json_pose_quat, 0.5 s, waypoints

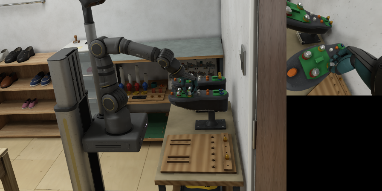R 420 2 190, -1 0 -100, 92 39 -1, 10, tips 11 27 105, 21 50 106, 5 51 105. Base. Camera 515 -1448 790, -20 90 -38, 98 17 -11
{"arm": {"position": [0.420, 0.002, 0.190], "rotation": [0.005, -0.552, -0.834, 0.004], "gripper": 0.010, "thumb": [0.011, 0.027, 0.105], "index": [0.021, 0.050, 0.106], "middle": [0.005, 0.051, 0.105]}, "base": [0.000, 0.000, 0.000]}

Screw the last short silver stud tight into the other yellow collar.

{"arm": {"position": [0.421, 0.003, 0.191], "rotation": [0.000, -0.927, -0.376, 0.002], "gripper": 0.000, "thumb": [0.014, 0.037, 0.102], "index": [0.019, 0.044, 0.104], "middle": [0.005, 0.046, 0.103]}}
